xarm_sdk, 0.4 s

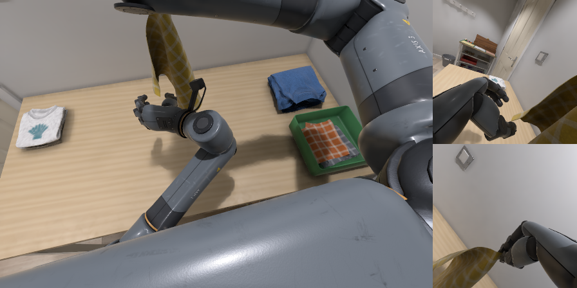R 566 -27 450, 24 -23 -94, 97 12 22, 0, tips 15 44 123, 24 51 125, 6 51 126, -13 47 121. L 494 46 247, 90 1 -44, 1 -100 1, 44, tips 17 -17 123, 26 -77 125, 6 -77 125, -15 -77 121. Base. Camera 111 -17 666, 44 -12 -89, -26 -96 0
right.set_servo_cartesian([565.6, -26.9, 450.5, 166.7, 14.5, 93.7])
right.set_gripper_position(0)
right.move_thumb(14.8, 44.0, 123.5)
right.move_index(23.8, 51.0, 125.1)
right.move_middle(5.6, 51.0, 126.1)
right.move_ring(-12.6, 47.3, 120.8)
left.set_servo_cartesian([493.6, 46.0, 247.4, 179.0, -63.8, 1.7])
left.set_gripper_position(387)
left.move_thumb(16.9, -16.6, 123.4)
left.move_index(26.2, -76.6, 124.8)
left.move_middle(5.6, -77.0, 124.7)
left.move_ring(-15.3, -77.4, 121.0)
base.move(0.0, 0.0, 0.0)

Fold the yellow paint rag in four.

right.set_servo_cartesian([565.8, -26.8, 450.6, 166.7, 14.4, 93.6])
right.set_gripper_position(1)
right.move_thumb(20.8, 72.0, 110.1)
right.move_index(22.0, 33.6, 117.6)
right.move_middle(5.6, 39.7, 119.9)
right.move_ring(-12.7, 47.3, 120.8)
left.set_servo_cartesian([515.2, 41.9, 247.1, 180.1, -63.9, 0.8])
left.set_gripper_position(385)
left.move_thumb(17.1, -16.6, 123.4)
left.move_index(26.5, -76.2, 124.8)
left.move_ring(-15.6, -77.2, 120.9)
